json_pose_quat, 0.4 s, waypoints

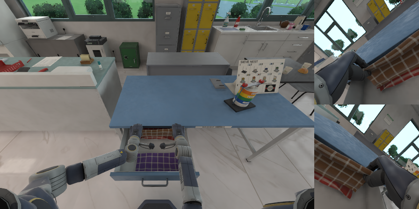R 562 -115 790, 52 0 -85, 85 0 52, 0, tips 16 44 122, 19 59 126, 3 57 124, -12 51 122, -28 53 109. L 562 115 790, 52 0 -85, -85 0 -52, 0, tips 16 -40 125, 22 -54 127, 5 -54 126, -13 -47 122, -28 -49 110. Base. Head 0 44. Camera 115 1 1478, 72 0 -70, 0 -100 0
{"right": {"position": [0.562, -0.115, 0.790], "rotation": [0.193, 0.682, 0.679, 0.193], "gripper": 0.000, "thumb": [0.016, 0.044, 0.122], "index": [0.019, 0.059, 0.126], "middle": [0.003, 0.057, 0.124], "ring": [-0.012, 0.051, 0.122], "little": [-0.028, 0.053, 0.109]}, "left": {"position": [0.562, 0.115, 0.790], "rotation": [0.192, -0.680, 0.681, -0.193], "gripper": 0.000, "thumb": [0.016, -0.040, 0.125], "index": [0.022, -0.054, 0.127], "middle": [0.005, -0.054, 0.126], "ring": [-0.013, -0.047, 0.122], "little": [-0.028, -0.049, 0.110]}, "base": [0.000, 0.000, 0.000], "head": [0.001, 0.769]}

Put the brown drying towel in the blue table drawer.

{"right": {"position": [0.569, -0.115, 0.775], "rotation": [0.194, 0.681, 0.678, 0.194], "thumb": [0.020, 0.073, 0.105], "index": [0.020, 0.035, 0.116], "middle": [0.004, 0.047, 0.120], "ring": [-0.013, 0.051, 0.122]}, "left": {"position": [0.569, 0.116, 0.775], "rotation": [0.193, -0.680, 0.680, -0.194], "thumb": [0.020, -0.080, 0.102], "index": [0.019, -0.027, 0.113], "middle": [0.005, -0.041, 0.120], "ring": [-0.012, -0.047, 0.121]}}
